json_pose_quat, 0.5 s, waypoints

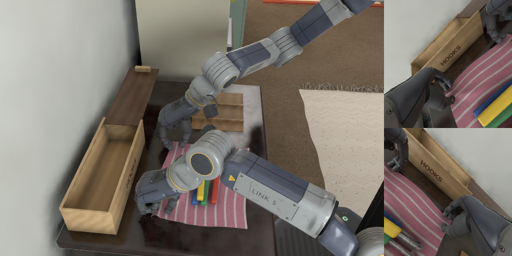R 551 -3 16, -2 0 -100, 99 12 -2, 15, tips 16 31 124, 24 60 126, 7 61 125, -10 40 66, -22 39 60. L 556 204 15, -1 0 -100, -98 20 1, 19, tips 15 -30 124, 24 -65 125, 6 -63 125, -10 -40 66, -21 -39 60. Base. Camera 443 651 626, 7 -76 -64, -100 -10 0
{"right": {"position": [0.551, -0.003, 0.016], "rotation": [0.007, -0.664, -0.747, 0.006], "gripper": 0.015, "thumb": [0.016, 0.031, 0.124], "index": [0.024, 0.060, 0.126], "middle": [0.007, 0.061, 0.125], "ring": [-0.010, 0.040, 0.066], "little": [-0.022, 0.039, 0.060]}, "left": {"position": [0.556, 0.204, 0.015], "rotation": [0.005, 0.634, -0.773, -0.005], "gripper": 0.019, "thumb": [0.015, -0.030, 0.124], "index": [0.024, -0.065, 0.125], "middle": [0.006, -0.063, 0.125], "ring": [-0.010, -0.040, 0.066], "little": [-0.021, -0.039, 0.060]}, "base": [0.000, 0.000, 0.000]}

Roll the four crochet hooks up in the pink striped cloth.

{"right": {"position": [0.549, -0.002, 0.011], "rotation": [0.010, -0.664, -0.747, 0.011], "gripper": 0.000, "thumb": [0.015, 0.038, 0.124], "index": [0.023, 0.047, 0.124], "middle": [0.007, 0.050, 0.126], "little": [-0.021, 0.039, 0.060]}, "left": {"position": [0.555, 0.204, 0.011], "rotation": [0.007, 0.634, -0.773, -0.009], "gripper": 0.003, "thumb": [0.015, -0.038, 0.125], "index": [0.024, -0.057, 0.126], "middle": [0.006, -0.054, 0.125], "little": [-0.021, -0.039, 0.059]}}
